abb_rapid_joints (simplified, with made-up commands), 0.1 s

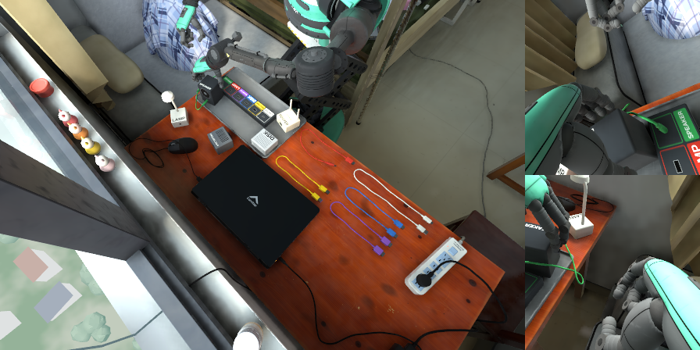R joints 31 81 -29 124 82 -46 30, 460 -220 112, -9 36 -93, 97 25 0, 14, tips 18 26 106, 17 68 107, 7 43 74, -10 41 66, -21 39 59. L joints 108 33 -109 105 85 -38 13, 486 -33 96, 2 1 -100, -46 89 0, 82, tips 15 2 125, 21 -95 126, 4 -95 125, -12 -96 122, -28 -97 106. Torso joints 211. Base. Camera 670 735 878, -18 -37 -91, -87 50 -3
T_ROB_R: MoveAbsJ [30.7,81.5,-28.7,124.1,81.9,-46.3,29.5], v10, fine, tool0;
T_ROB_R: g_MoveTo 13.9;
T_ROB_R: Set_thumb [17.5,26.4,105.8];
T_ROB_R: Set_index [17.2,67.5,107.4];
T_ROB_R: Set_middle [6.6,43.1,74.4];
T_ROB_R: Set_ring [-10.0,40.6,65.6];
T_ROB_R: Set_little [-21.4,38.5,59.0];
T_ROB_L: MoveAbsJ [108.2,32.7,-108.7,105.3,84.5,-38.3,13.0], v10, fine, tool0;
T_ROB_L: g_MoveTo 81.7;
T_ROB_L: Set_thumb [15.1,1.8,124.6];
T_ROB_L: Set_index [20.8,-95.1,125.5];
T_ROB_L: Set_middle [4.4,-94.7,125.3];
T_ROB_L: Set_ring [-12.4,-96.1,121.8];
T_ROB_L: Set_little [-27.7,-96.7,106.3];
Set_torso [210.6];
Set_base [0.0,0.0,0.0];

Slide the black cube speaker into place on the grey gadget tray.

T_ROB_R: MoveAbsJ [30.6,81.3,-28.8,123.9,81.8,-46.3,29.4], v10, fine, tool0;
T_ROB_R: g_MoveTo 14.2;
T_ROB_R: Set_thumb [17.2,26.9,106.2];
T_ROB_R: Set_index [17.0,67.6,107.5];
T_ROB_R: Set_middle [6.6,43.1,74.6];
T_ROB_R: Set_ring [-10.0,40.6,65.4];
T_ROB_R: Set_little [-20.7,38.7,58.7];
T_ROB_L: MoveAbsJ [107.5,32.3,-109.6,104.8,83.6,-37.3,13.3], v50, fine, tool0;
T_ROB_L: g_MoveTo 81.4;
T_ROB_L: Set_thumb [15.3,1.3,124.5];
T_ROB_L: Set_index [20.8,-94.9,125.7];
T_ROB_L: Set_middle [4.4,-94.8,125.3];
T_ROB_L: Set_ring [-12.5,-96.0,121.8];
T_ROB_L: Set_little [-27.5,-95.9,106.2];
Set_torso [211.5];
Set_base [-0.1,-0.1,0.0];
